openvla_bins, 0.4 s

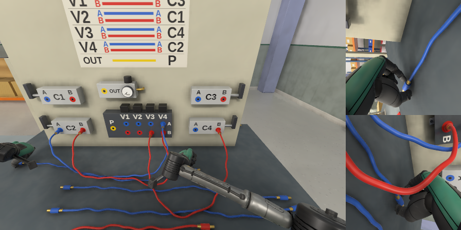R 83 228 609, 60 63 50, -23 -46 86, 11, tips 15 29 124, 15 65 126, 6 44 74, -10 40 66, -22 39 59. L -676 209 648, -61 69 40, -3 48 -88, 11, tips 15 -29 124, 15 -65 125, 7 -44 75, -10 -40 66, -21 -39 59. Base. Head 0 22. Camera 501, 0 -89 -46

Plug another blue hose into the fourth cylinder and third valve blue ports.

128 130 129 128 128 128 28 128 128 128 128 128 128 128 128 128 128 128 128 128 128 128 128 130 128 128 128 128 27 129 127 128 128 128 128 128 128 128 128 128 128 128 128 128 128 128 128 128 128
